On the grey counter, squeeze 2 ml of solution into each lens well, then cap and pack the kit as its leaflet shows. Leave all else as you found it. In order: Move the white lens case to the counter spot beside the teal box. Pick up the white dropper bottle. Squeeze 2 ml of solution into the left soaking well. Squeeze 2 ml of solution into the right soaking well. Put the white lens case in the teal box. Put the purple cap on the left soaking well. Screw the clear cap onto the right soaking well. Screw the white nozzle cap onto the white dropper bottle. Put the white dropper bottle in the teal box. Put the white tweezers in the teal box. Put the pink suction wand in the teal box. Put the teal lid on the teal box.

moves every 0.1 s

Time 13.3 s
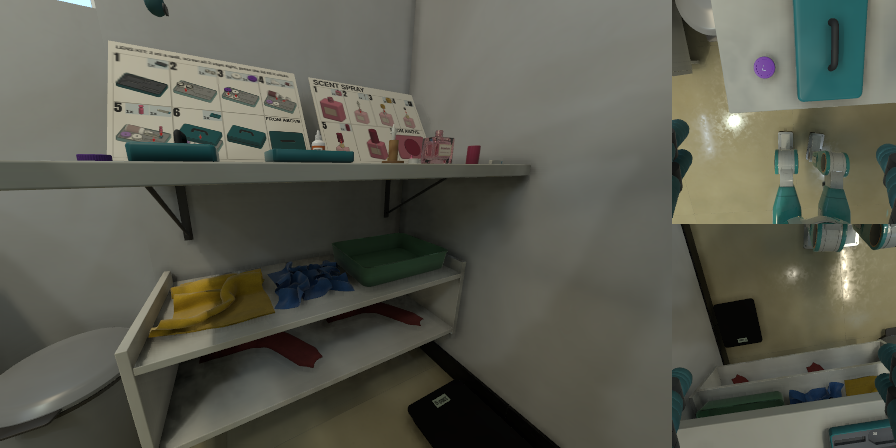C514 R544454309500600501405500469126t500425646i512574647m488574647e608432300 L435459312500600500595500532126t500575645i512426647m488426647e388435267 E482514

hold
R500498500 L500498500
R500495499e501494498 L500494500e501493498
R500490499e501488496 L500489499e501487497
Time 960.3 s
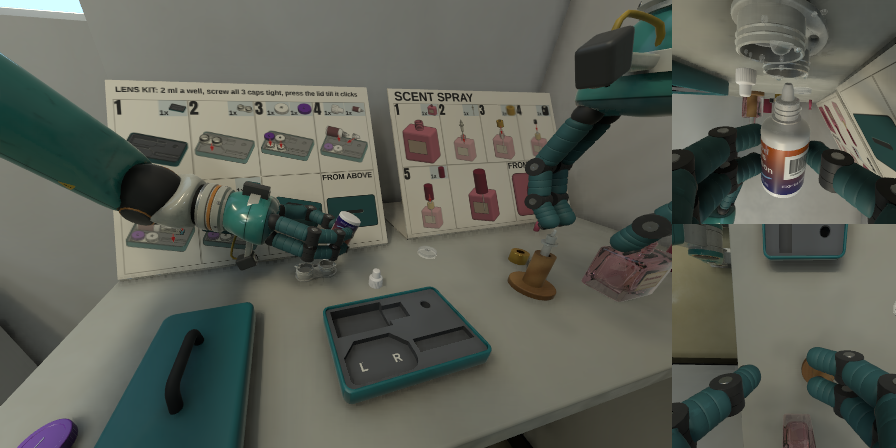C526 R559521295500600500472500596032t500475645i512524647m488524647e627444271 L502538321596527511489500599026t500522645i512479646m488479646e416465277 E486526

hold
hold
hold
hold
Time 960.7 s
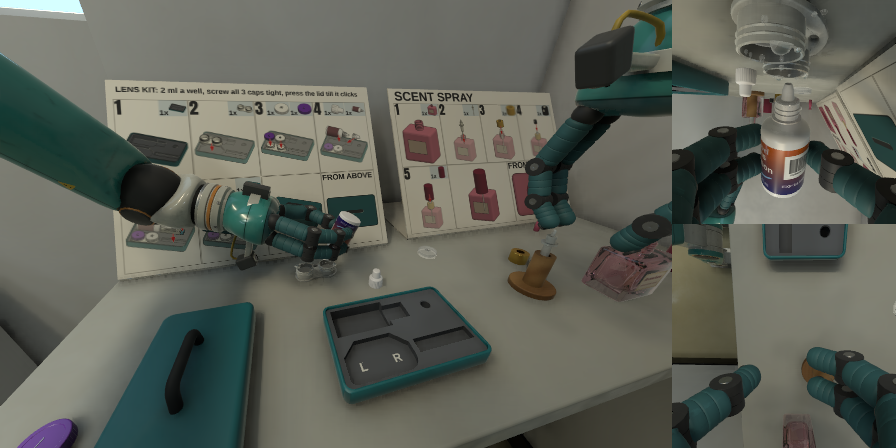C526 R559521295500600500472500596032t500475645i512524647m488524647e627444271 L502538321596527511489500599026t500522645i512479646m488479646e416465277 E486526

hold
hold
hold
hold
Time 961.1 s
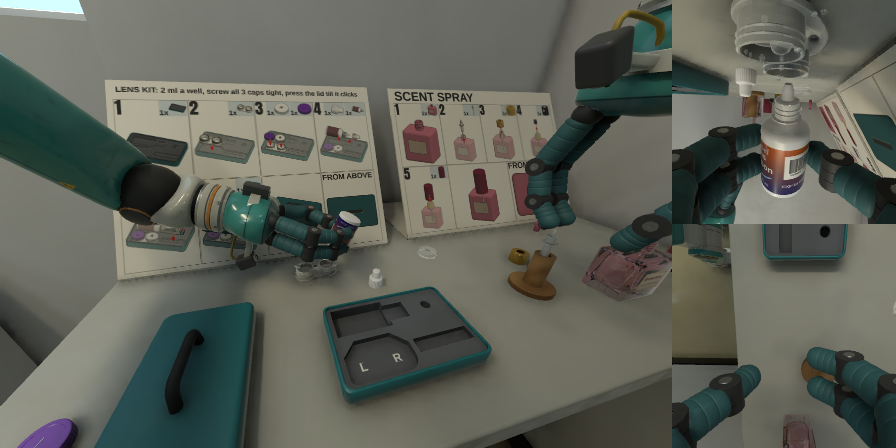C526 R559521295500600500472500596032t500475645i512524647m488524647e627444271 L502538321596527511489500599026t500522645i512479646m488479646e416465277 E486526

hold
hold
hold
hold
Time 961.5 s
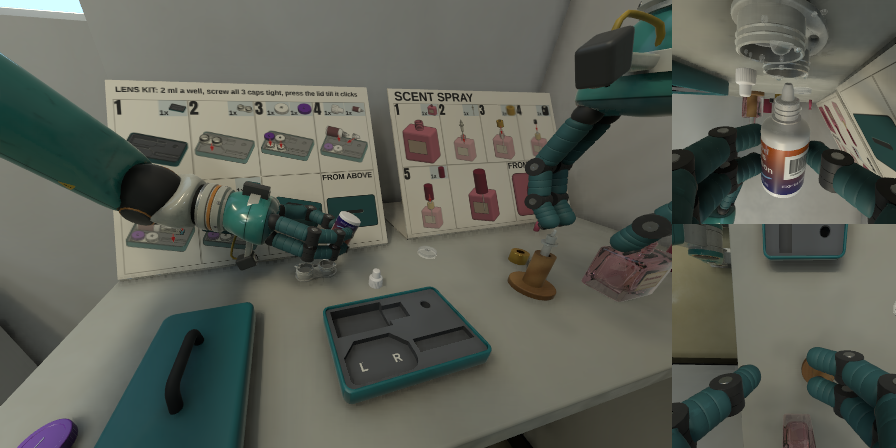C526 R559521295500600500472500596032t500475645i512524647m488524647e627444271 L502538321596527511489500599026t500522645i512479646m488479646e416465277 E486526

hold
hold
hold
hold
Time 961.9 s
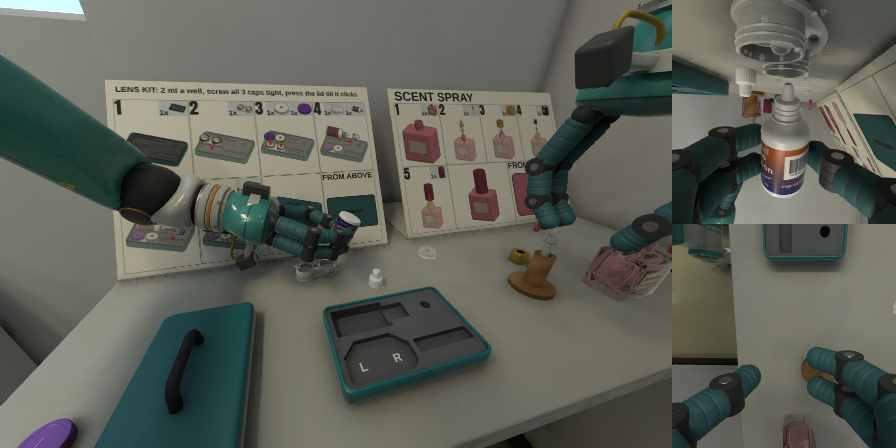C526 R559521295500600500472500596032t500475645i512524647m488524647e627444271 L502538321596527511489500599026t500522645i512479646m488479646e416465277 E486526

hold
hold
hold
hold
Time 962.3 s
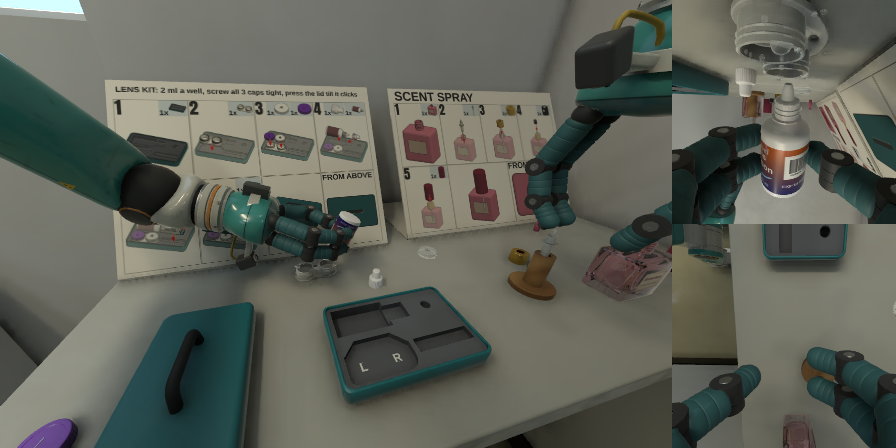C526 R559521295500600500472500596032t500475645i512524647m488524647e627444271 L502538321596527511489500599026t500522645i512479646m488479646e416465277 E486526

hold
hold
hold
hold
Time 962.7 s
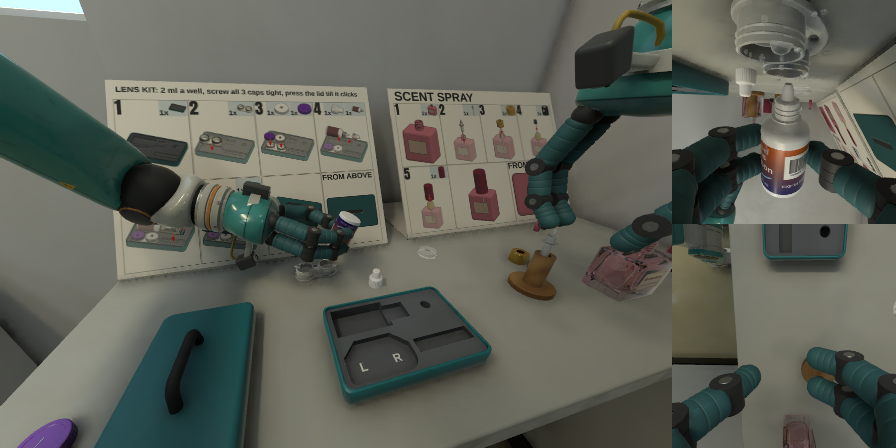C526 R559521295500600500472500596032t500475645i512524647m488524647e627444271 L502538321596527511489500599026t500522645i512479646m488479646e416465277 E486526

hold
hold
hold
hold
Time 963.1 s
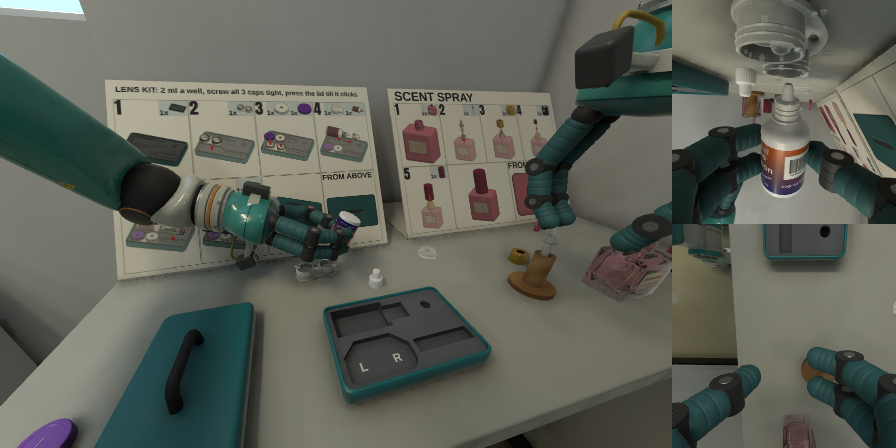C526 R559521295500600500472500596032t500475645i512524647m488524647e627444271 L502538321596527511489500599026t500522645i512479646m488479646e416465277 E486526

hold
hold
hold
hold
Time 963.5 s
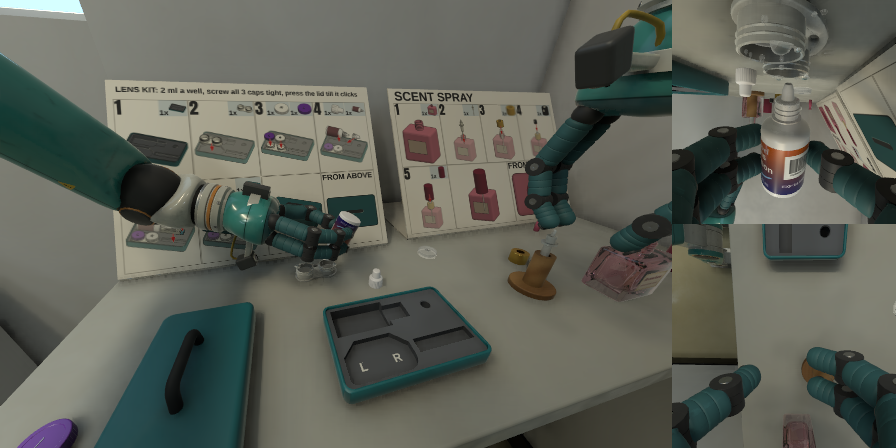C526 R559521295500600500472500596032t500475645i512524647m488524647e627444271 L502538321596527511489500599026t500522645i512479646m488479646e416465277 E486526

hold
hold
hold
hold
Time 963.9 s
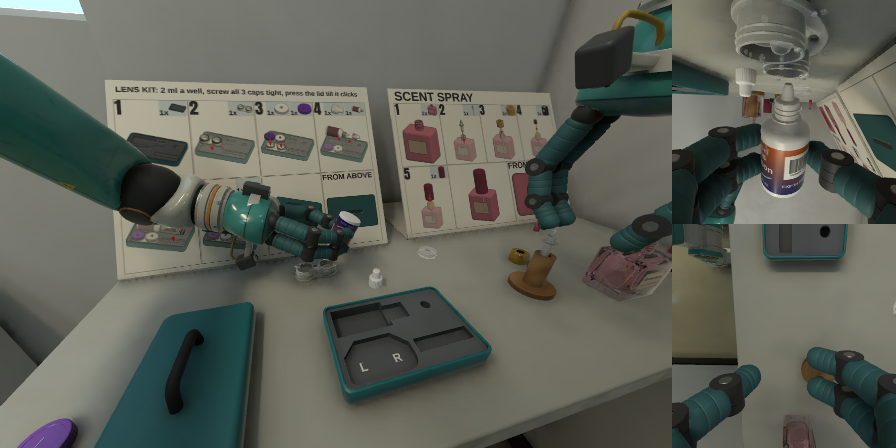C526 R559521295500600500472500596032t500475645i512524647m488524647e627444271 L502538321596527511489500599026t500522645i512479646m488479646e416465277 E486526

hold
hold
hold
hold
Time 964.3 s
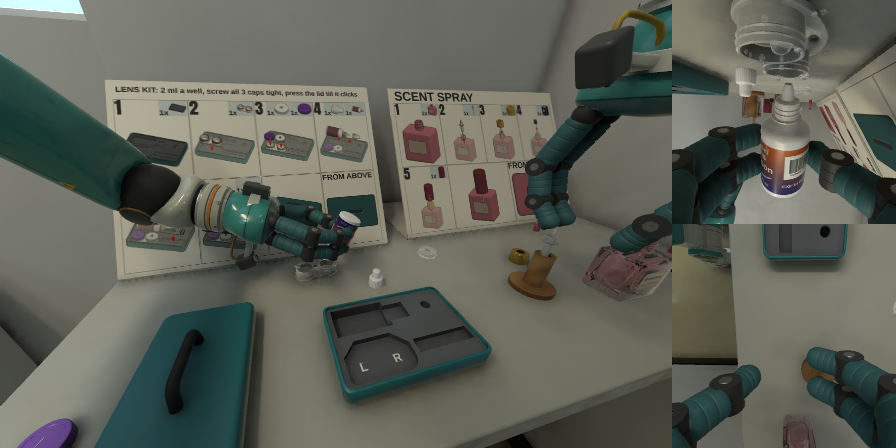C526 R559521295500600500472500596032t500475645i512524647m488524647e627444271 L502538321596527511489500599026t500522645i512479646m488479646e416465277 E486526

hold
hold
hold
hold
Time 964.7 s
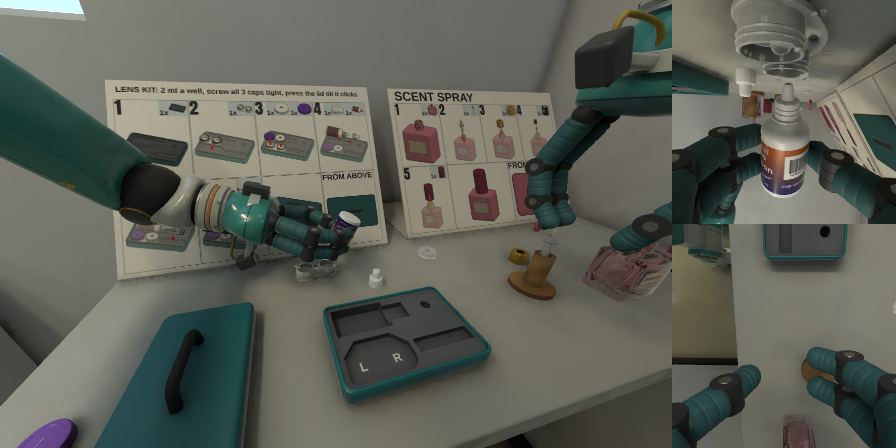C526 R559521295500600500472500596032t500475645i512524647m488524647e627444271 L502538321596527511489500599026t500522645i512479646m488479646e416465277 E486526

hold
hold
hold
hold
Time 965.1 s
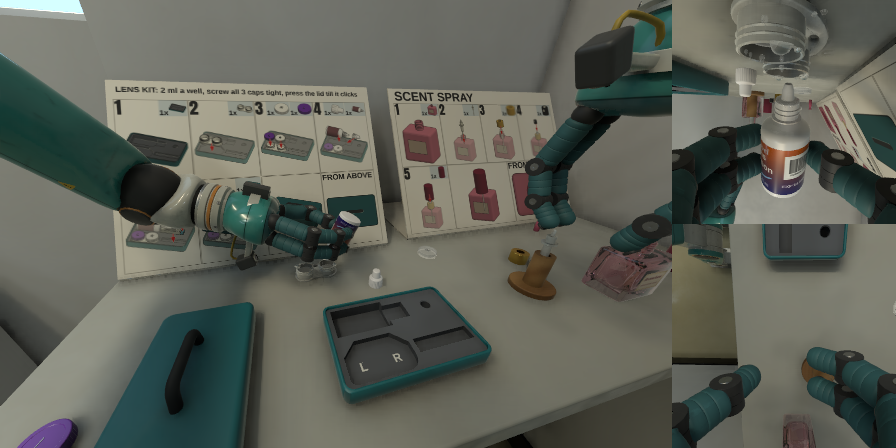C526 R559521295500600500472500596032t500475645i512524647m488524647e627444271 L502538321596527511489500599026t500522645i512479646m488479646e416465277 E486526

hold
hold
hold
hold
